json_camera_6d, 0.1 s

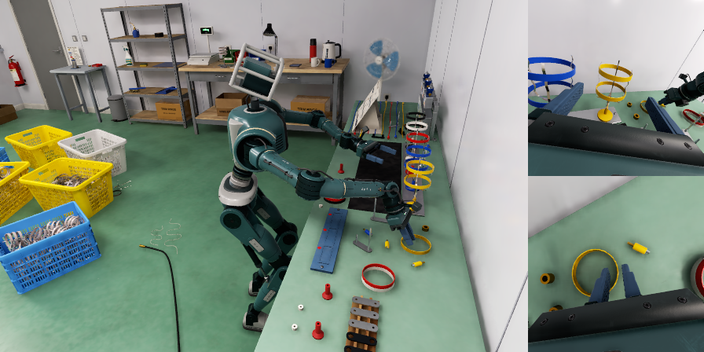R 533 231 1261, 46 87 15, -56 42 -71, 22. L 542 -87 1529, 71 38 -59, -70 37 -61, 110. Base. Camera 887, -6 -88 -47
{"right": {"position": [0.533, 0.231, 1.261], "rotation": [0.685, -0.246, -0.686, -0.563, 0.417, -0.713], "gripper": 0.022}, "left": {"position": [0.542, -0.087, 1.529], "rotation": [0.016, -0.850, -0.526, -0.699, 0.367, -0.614], "gripper": 0.110}, "base": [0.000, 0.000, 0.000]}

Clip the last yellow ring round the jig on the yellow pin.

{"right": {"position": [0.542, 0.256, 1.269], "rotation": [0.686, -0.242, -0.686, -0.564, 0.419, -0.711], "gripper": 0.022}, "left": {"position": [0.541, -0.087, 1.528], "rotation": [0.016, -0.850, -0.526, -0.698, 0.367, -0.615], "gripper": 0.110}, "base": [0.000, 0.000, 0.000]}
